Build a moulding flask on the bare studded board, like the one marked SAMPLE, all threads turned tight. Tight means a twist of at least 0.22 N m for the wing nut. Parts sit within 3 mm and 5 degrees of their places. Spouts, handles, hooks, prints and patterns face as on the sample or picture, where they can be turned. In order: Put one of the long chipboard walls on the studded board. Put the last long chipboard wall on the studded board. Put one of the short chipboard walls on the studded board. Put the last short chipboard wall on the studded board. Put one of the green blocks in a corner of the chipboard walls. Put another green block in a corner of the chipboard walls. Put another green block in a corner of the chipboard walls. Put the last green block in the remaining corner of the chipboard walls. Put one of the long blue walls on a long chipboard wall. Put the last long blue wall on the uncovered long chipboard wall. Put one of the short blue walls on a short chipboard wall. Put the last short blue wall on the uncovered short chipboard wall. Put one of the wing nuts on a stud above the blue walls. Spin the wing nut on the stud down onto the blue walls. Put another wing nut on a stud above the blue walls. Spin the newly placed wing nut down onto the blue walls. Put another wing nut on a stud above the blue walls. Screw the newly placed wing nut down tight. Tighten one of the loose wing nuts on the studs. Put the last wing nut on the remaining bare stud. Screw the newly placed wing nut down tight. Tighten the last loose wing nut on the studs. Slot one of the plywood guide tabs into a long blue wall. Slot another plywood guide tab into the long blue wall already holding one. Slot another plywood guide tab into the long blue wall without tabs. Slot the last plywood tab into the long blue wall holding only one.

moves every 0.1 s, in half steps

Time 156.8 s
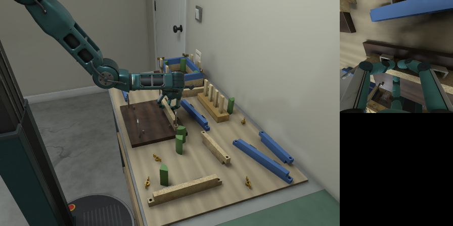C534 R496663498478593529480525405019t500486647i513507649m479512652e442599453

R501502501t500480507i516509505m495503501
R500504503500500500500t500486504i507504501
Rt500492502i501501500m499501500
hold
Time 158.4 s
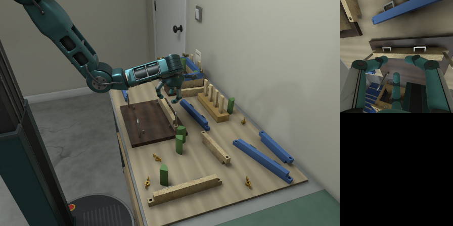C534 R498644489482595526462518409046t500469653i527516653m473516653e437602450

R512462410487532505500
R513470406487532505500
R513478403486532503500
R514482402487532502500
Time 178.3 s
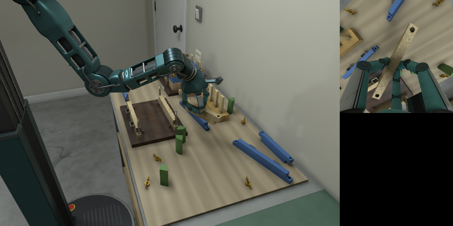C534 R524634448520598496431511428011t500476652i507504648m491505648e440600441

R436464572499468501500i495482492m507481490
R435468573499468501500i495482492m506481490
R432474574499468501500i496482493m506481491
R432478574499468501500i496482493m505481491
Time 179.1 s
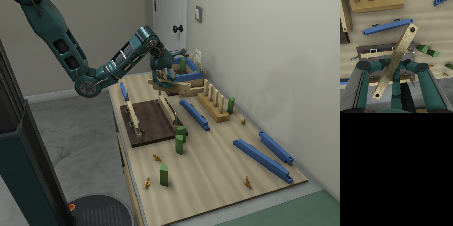C534 R495625481520598503473508404011t500476652i507504648m491505648e426606450

R431496575500468500500i497482493m505481491
R431502575500468500500i497482493m505481491
R432510574499466499500i497482493m505481491
R434516572499466499500i497482493m505481491
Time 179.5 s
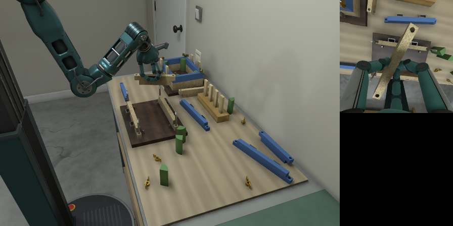C534 R482625495520598506495507400011t500476652i508504647m491505648e419607453

R436526569500466497500i497482494m505481492
R442538563500466497500i497482494m505481492
R454550550500468497500i497482494m505481492
R467558535500474497500i497482494m505481492
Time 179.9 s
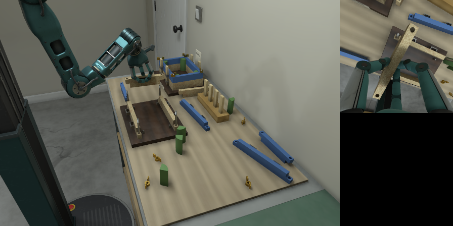C534 R469635510521597510523505403011t500476652i508504648m491505648e413609453

R484552518500484500500i497482494m505481492
R496538504500492500500i497482493m505481491
R500520500i497482493m505481491
Ri497482493m505481491
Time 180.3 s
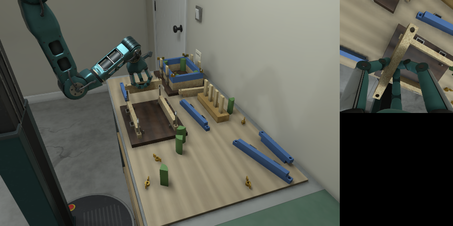C534 R467642512521597511528505404011t500476652i508504648m491505648e410609452

Ri497482494m505481492
Ri497482494m505481492
Ri497482494m505481492
R500502500497500500500i497482493m505481491
R500504500i497482493m505481491
R500508500497500500500i497482493m505481491
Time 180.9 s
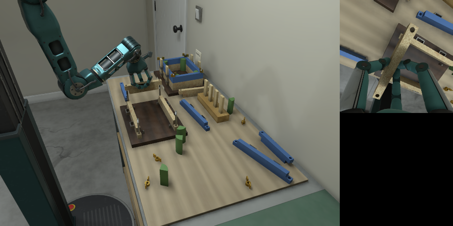C534 R467643512521597510528504404011t500476652i508504648m491505648e410609452

R500510500i497482494m505481492
R500512500497500497500i497482494m505481492
R499516501496500499500i497482494m505481492
R499518501497500500500i497482493m505481491
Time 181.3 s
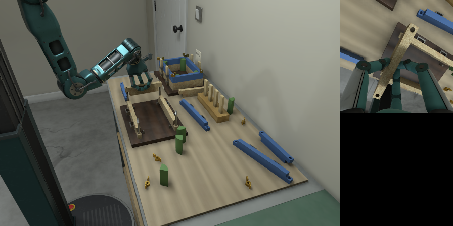C534 R467645512521597508528502404011t500476652i508504648m491505648e410609452

R500518500i497482493m505481491
R500518500i497482493m505481491
R499518499i497482494m505481492
Ri497482494m505481492
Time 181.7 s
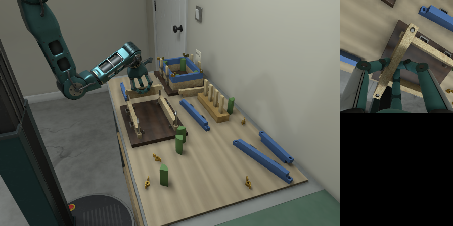C534 R467650512521597507528501404011t500476652i508504648m491505648e409609452

R500502500i497482494m505481492
Ri497482493m505481491
Ri497482493m505481491
R500502500i497482493m505481491
R500514500i497482494m505481492
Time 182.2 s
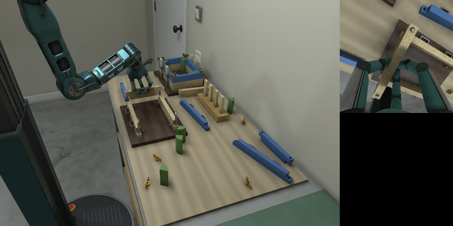C534 R467651512521597507528501404011t500476652i508504647m491505648e409609451

R500526500503500500500i497482494m505481492
R499536501i497482494m505481492
R499540501i497482493m505481491
R500536500i497482493m505481491
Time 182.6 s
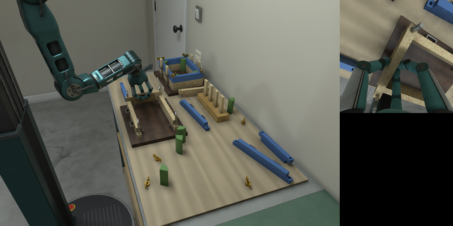C534 R467659512521597508528502404011t500476652i508504647m491505648e408609450

R500530500i497482494m505481491
R499528501i497482494m505481491
R499532501t500528484i495490496m506488494
Rt500510496i499496499m502495499
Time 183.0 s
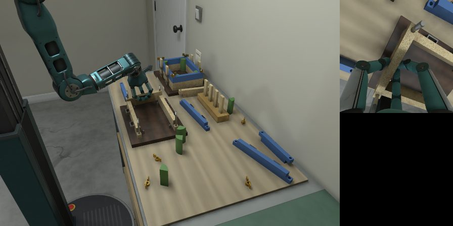C534 R467659512523597510528503404012t500476651i508504647m491505646e407609450

Rt500500501i501500500m500500501
Rt500499500m498501501
Rt500499500i502501500m498501501
Rt500499499i502501500m498501500
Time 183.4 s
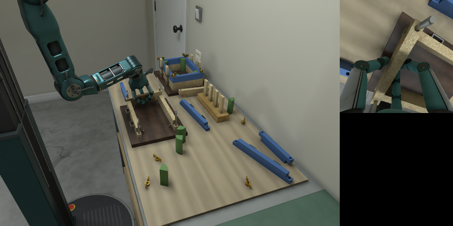C534 R467663512521597508528502404016t500473652i509505647m490506648e407610450

Rt500495500i508505502m492504502
Rt500494500i514508503m487508503
Rt500496501i513508504m486508504
Rt500501500m492505503
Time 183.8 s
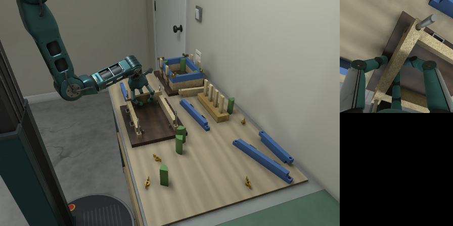C534 R467663512521597508528502404040t500468652i522513651m477513651e407609450

Rt500503500i504502502
hold
hold
hold
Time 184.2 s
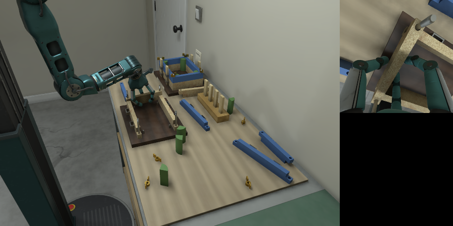C534 R467663512521597508528502404041t500471652i525514652m475514652e407609450

hold
R500492500503500497500
R500482500504500493500
R499480499504500493500
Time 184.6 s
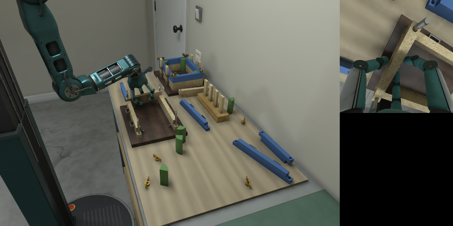C534 R467660512525596510528503404041t500471652i525514652m475514652e406610449

R499482499504500493500
R500490500
hold
hold
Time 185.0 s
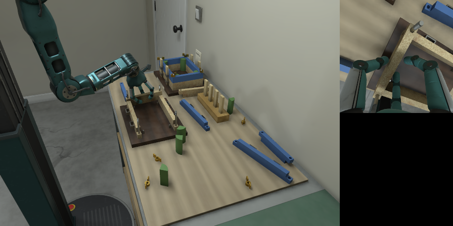C534 R467659512527596511528504404041t500471652i525514652m475514652e405610448

Rt500505500i496498500m504497500
Rt500511500i491495500m509495500
Rt500511500i490494500m510494500
Rt500502499i498499499m502499499
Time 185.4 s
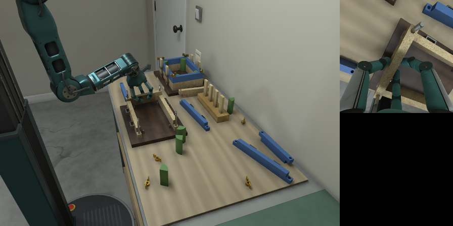C534 R467659512527596512528504404024t500477654i517510652m483510652e405610448

Rt500510494i490494493m510494493
R501500496t500520488i479488484m522487484
Rt500527484i472484478m529484478
Rt500527484i479488485m523487483
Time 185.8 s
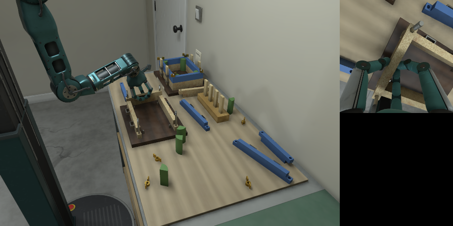C534 R467659512527596511528504404011t500475652i507504645m492505646e405610448

Rt500532482i483489488m519488486
Rt500531483i485490490m518489487
Ri485490489m517488486
Ri485489489m517488486
Ri485489489m517488486
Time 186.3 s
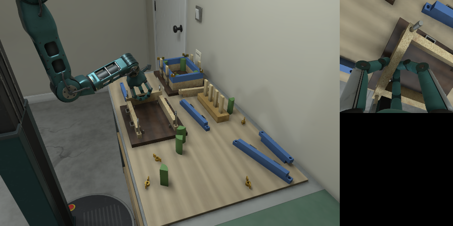C534 R467659512527596511528504404010t500475652i507504646m493504647e405610448

R500498500t500532483i486489489m516487486
R500494500499500504500i486488489m516487486
R501492501499500507500i487488489m516486486
R501492501499500507500t500532482i487487489m516486486
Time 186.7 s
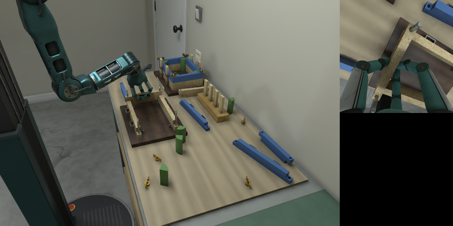C534 R467657512524597511528504404010t500475652i507504646m493504647e406610449

R500494500500500506500i487487489m515485486
Ri488487489m515485486
Ri488486490m515485486
R500500500i489486490m514485486
Ri489486490m514484487
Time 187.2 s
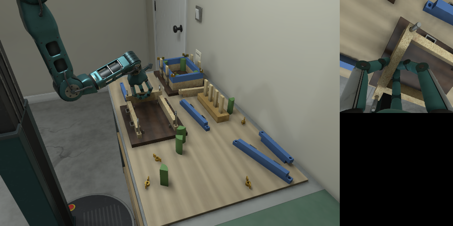C534 R467657512522597511528505404010t500475652i507504646m493504647e407610449

R500506500499500499500i489486490m514484486
R500514500t500533481i490486490m513484486
R499522501500500497500i490486491m513484487
R499524501i491486491m513484487
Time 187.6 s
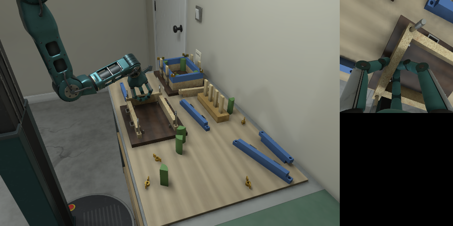C534 R467661512523597510527504404010t500475652i507504646m493504647e406610449

R500520500i491486491m512484487
R500514500i491486491m512484487
R500508500t500518492i495494496m507492494
Rt500501500i499500500m501500500
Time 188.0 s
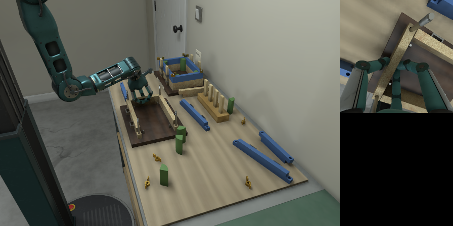C534 R467663512524597511527504404011t500474652i507504646m492504647e406610449

Rt500499500i501500500m499500500
Rt500499500i502501500m498501500
Rt500499499i502501500m498501500
Rt500498499i503502500m497502500
Rt500495500i512507504m488507503
Ri514508505m484509504
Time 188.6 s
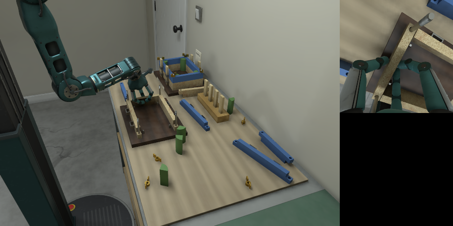C534 R467663512523597511528504404022t500470652i512507647m487507648e406610449

Rt500499501i512507505m487507504
Rt500502500
Rt500503500i504502501m498501501
hold
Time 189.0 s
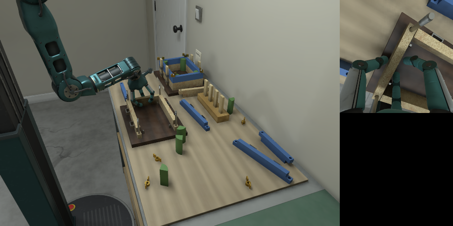C534 R467663512523597511528504404041t500469653i523513652m475514652e406610449

hold
R500482500
R500464500t500497500i503502500m497502500
R501456501501504501500t500494500i506503500m495503500
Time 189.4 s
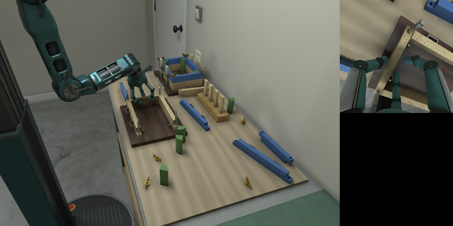C534 R467658512524597511527504404044t500469653i526515652m474515652e406610449

R509452505503510503500
R526444513507518504500
R542442522510526507500
R556444530512530508500
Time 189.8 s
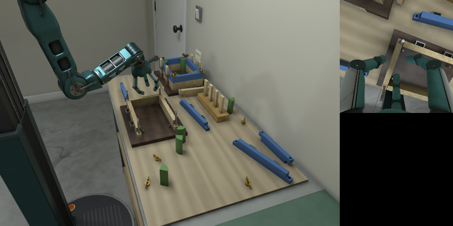C534 R472648515522597513514510402053t500465652i530518652m470517652e410609452

R567450537513532507500
R574456541513532507500
R575462542512532508500
R578466542512532508500
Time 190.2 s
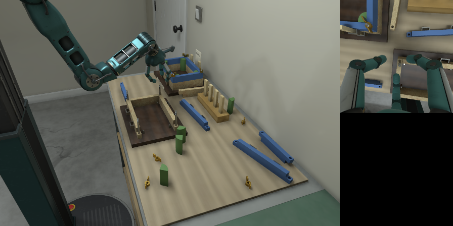C534 R490637524519597517486520403053t500465652i531518652m470517652e423605461

R580470543512532508500
R580476543512534508500
R580482543512534508500
R578486545512532508500
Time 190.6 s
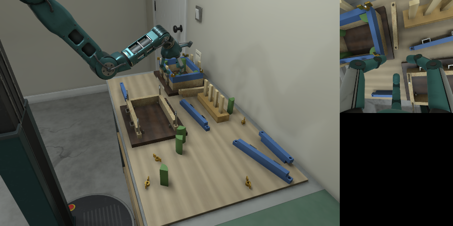C534 R508632534517596521461526412053t500465652i531518652m470517652e436598469

R577492544513532509500
R572500540513532509500
R569508537510532509500
R558520532509530508500
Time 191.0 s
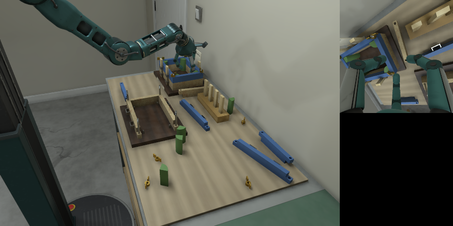C534 R524632543515596525439529427053t500465652i531518652m470517652e449587477

R544528527509526508500
R526532516506520505500
R513530507504514504500
R501520501
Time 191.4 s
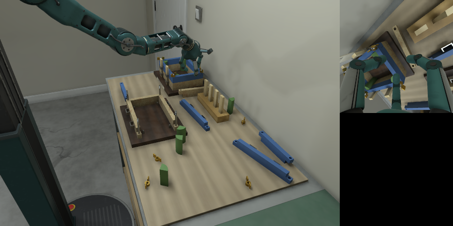C534 R529639546513595528428528437053t500465652i531518652m470517652e454579482

hold
hold
hold
R500502500
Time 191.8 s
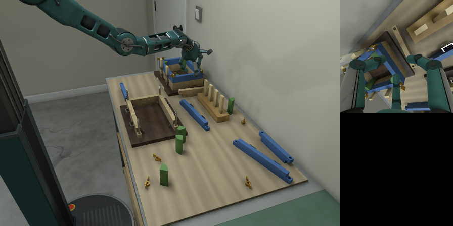C534 R529639546514595528428529437053t500465652i531518652m470517652e454580482

R500510500e500510500
R500524500e500526500
R500538500e500538500
R501548501e501540501
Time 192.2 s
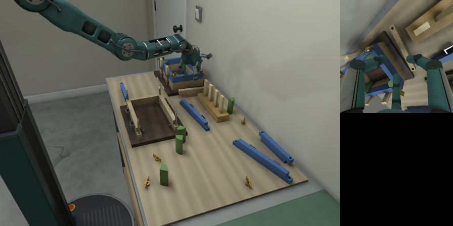C534 R529646546514595528428529437053t500465652i531518652m470517652e454584482

R501552501e501542501
R500548500e500544500
R500542500e499544499
R500538500e499544499
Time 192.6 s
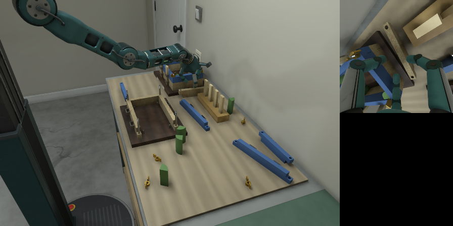C534 R529655546514595528428529437053t500465652i531518652m470517652e455594482

R500528500e497544497
hold
hold
hold
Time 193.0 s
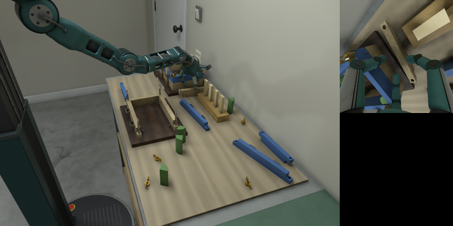C534 R529658546514595528428529437053t500465652i531518652m470517652e454599482

R499502499
hold
R501502499
R501508499
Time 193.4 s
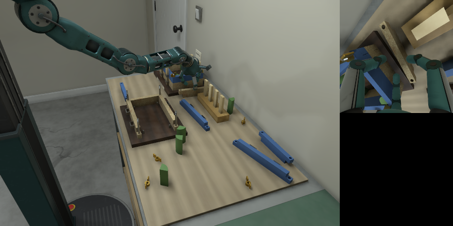C534 R529659546514595528428529437053t500465652i531518652m470517652e454599482

R500512500
R499520501
R499526501
R500526500
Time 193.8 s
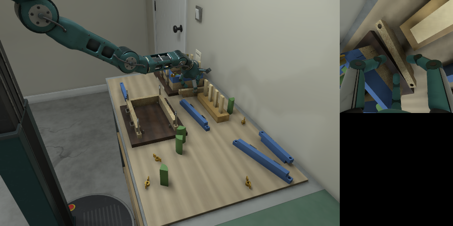C534 R529663546514595528428529437053t500465652i531518652m470517652e455598482

R500524500500502500500
R501520499
R500514500
hold
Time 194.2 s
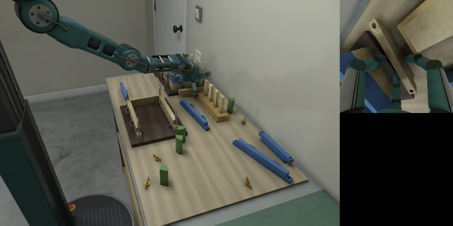C534 R529667546514595527427529437053t500465652i531518652m470517652e457596484

R499502499
hold
Rt500506500i496498500m504498500
Rt500511500i491495500m509495500
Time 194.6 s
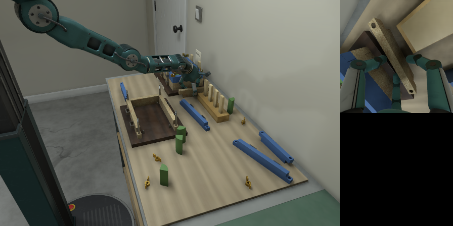C534 R529667546514595527427529437048t500468653i529517652m472516652e457596483

Rt500512500i490494500m510494500
R500500500t500512500i490494500m510494500
Rt500505500i490494500m510494500
Rt500505500i501501500m504498500
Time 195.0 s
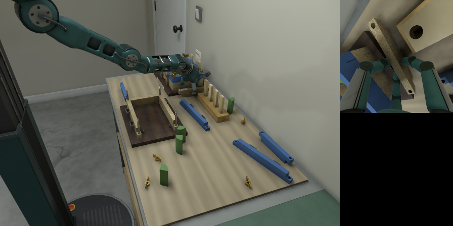C534 R529667546514595527427529437025t500480653i520511653m483510653e457596483

Rt500505500m504497500
Rt500511495i485491493m513493493
Rt500520488i471483483m525486483
Rt500521487i467481479m526485480
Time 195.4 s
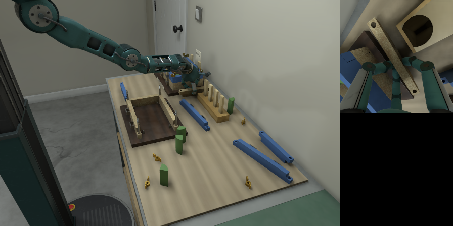C534 R529667546514595527427529437012t500491648i521512653m491505649e457596483

Rt500516490m521488484
Ri466480477m520488484
Rt500511493i466481478m519489485
hold
Rt500510494i467481479m518489486
R500496500e500496500
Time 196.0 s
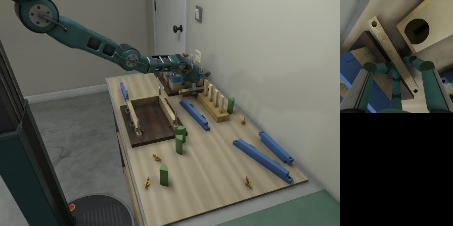C534 R529667546514595527427529437010t500493647i521512653m492504648e457596484

R500484500e500484500
R500466500e499472499
R500452500t500509494i468482480m518490487e496468496
R499452499t500510493i467481478m519489485e494470495
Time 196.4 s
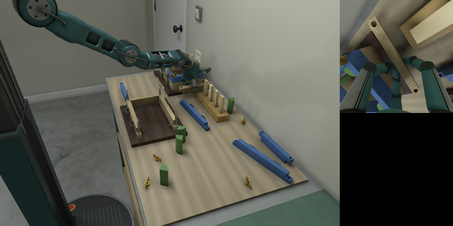C534 R529661546514595527428529437010t500493647i521512653m492504648e456591483

R499456499t500512493i466480477m520488484e496468496
R500460500t500513492i464479475m521488483e499462499
R500464500e500460500
R500464500e500460500
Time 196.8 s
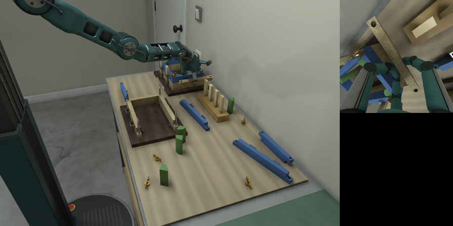C534 R529652546514595527427529437010t500494647i521512653m493504648e456583483

R500470500e503456503
R500482500t500511492i465480476m520488484e504462504
hold
hold
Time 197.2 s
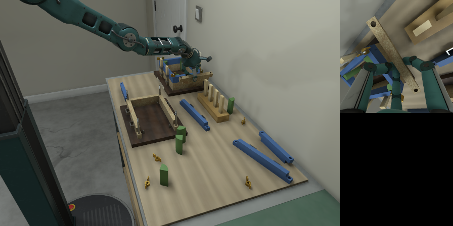C534 R529648546514595527427529437010t500494647i521512653m493504648e457576483

Rt500512492i464479475m521488483
Rt500513492i463479474m522487482
hold
R495482493499498499500
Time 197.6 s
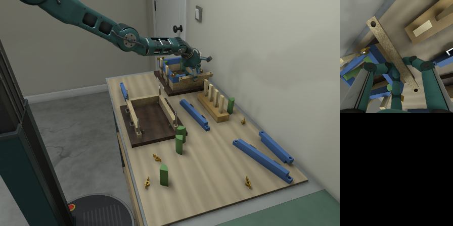C534 R529647546514595527428529437009t500494647i521512653m493504648e457576483

R491462483496498499500
R482452464493500499500
R472450447493500499500t500512492i464479475m521488483
R463452434493500499500
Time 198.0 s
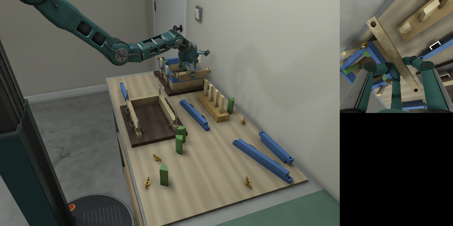C534 R525639538515596523428527436009t500494647i521512653m493504648e449587477

R457456422491498498500
R454460414490498499500
R452466410490498499500
R451472409490498499500
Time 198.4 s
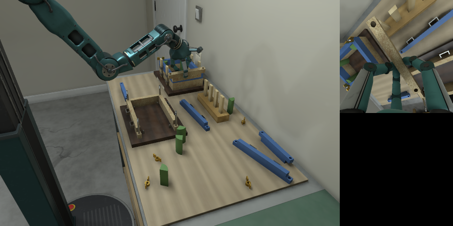C534 R514629517517597516429523433009t500494647i521512653m493504648e438598467

R451478409490498499500
R452480407490498499500
R451484406490498502500
R448490406490498502500
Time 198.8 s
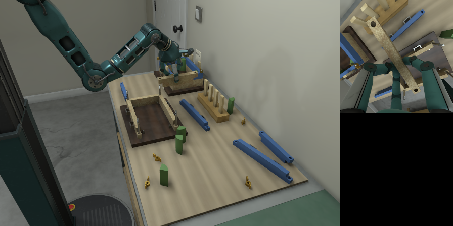C534 R502625497517598510430519431009t500494647i521512653m493504648e429604457

R448494406490496499500
R451500406490496499500
R451506406490498499500
R451516409489498500500
